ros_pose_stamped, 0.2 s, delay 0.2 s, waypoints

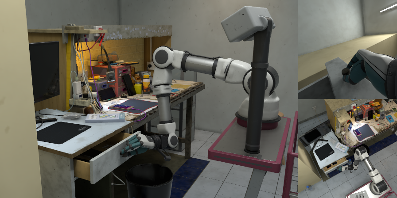R 739 179 -9, 65 66 -37, -19 62 76, 7, tips 14 32 124, 15 63 125, 7 45 63, -10 42 56. Camera 116 1158 505, 45 -86 -24, -89 -46 0
pose: {position: {x: 0.7386, y: 0.1795, z: -0.0092}, orientation: {x: 0.069, y: 0.825, z: 0.432, w: 0.356}}
gripper: {position: 0.0071}
thumb: {thumb_x: 0.0144, thumb_y: 0.0320, thumb_z: 0.1238}
index: {index_x: 0.0151, index_y: 0.0635, index_z: 0.1255}
middle: {middle_x: 0.0068, middle_y: 0.0447, middle_z: 0.0634}
ring: {ring_x: -0.0100, ring_y: 0.0422, ring_z: 0.0559}

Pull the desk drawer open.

pose: {position: {x: 0.6144, y: 0.1781, z: -0.0095}, orientation: {x: 0.069, y: 0.826, z: 0.432, w: 0.356}}
gripper: {position: 0.0000}
thumb: {thumb_x: 0.0170, thumb_y: 0.0503, thumb_z: 0.1179}
index: {index_x: 0.0180, index_y: 0.0438, index_z: 0.1185}
middle: {middle_x: 0.0068, middle_y: 0.0448, middle_z: 0.0634}
ring: {ring_x: -0.0100, ring_y: 0.0420, ring_z: 0.0562}
